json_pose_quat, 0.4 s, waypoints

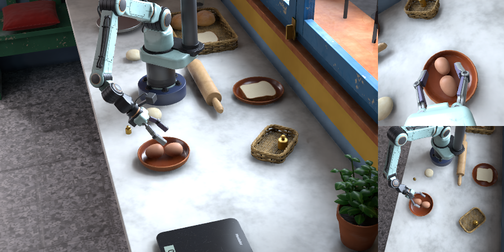R 318 211 82, -32 61 -72, 88 47 0, 60. Camera 1598 1101 1137, -71 -44 -55, -51 86 -4
{"arm": {"position": [0.318, 0.211, 0.082], "rotation": [0.320, -0.477, -0.795, -0.193], "gripper": 0.060}}

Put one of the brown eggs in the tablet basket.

{"arm": {"position": [0.305, 0.233, 0.029]}}
